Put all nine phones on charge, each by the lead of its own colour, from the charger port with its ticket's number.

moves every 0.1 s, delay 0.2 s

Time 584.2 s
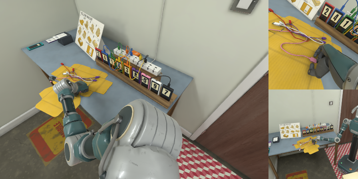C549 R410659384477597510542500591012t517527606i517566607m506543574r490540566l479539560e454619284 E420549

Ri501495501
hold
Rt500503500i500495500
Ri500495500
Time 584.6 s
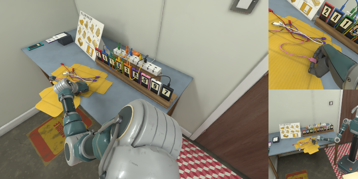C549 R410659385477597511542500591006t518530606i519560608m506543574r490540566l479539560e454619284 E420549

Rt500499500i500499500
Rt500502499i500497498m500500499r500500499l500500499
Rt501506498i501494497m500500497r500500497l500500497
Rt501508497i502493496l501500497
Rm500500497r500500497
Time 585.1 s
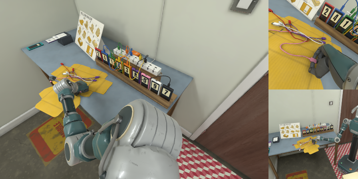C549 R410659384478597511542500591004t518532606i518559607m506543573r490540565l478539558e454619284 E420549

Rt500507497i501491496m500500497r500500497l501501498
Rm500500497r500500497l501500498
Rm500500497r500500497l500500498
Rm500500497r500500497l500500498
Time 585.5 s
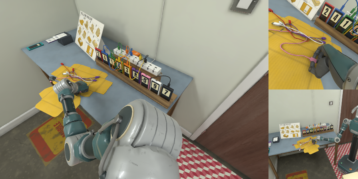C549 R410659384477597511542500591004t518533606i518560608m506543569r490540561l479540555e454619284 E420549

R500501498t500509496i502488495m500500497l500500498
R497494500t501515492i503483491m500500497r500501498l500501498
R494485503t502517490i504481488m500501498
R490471507501500501500t502517490i504482488m500501498r499501499l500501499
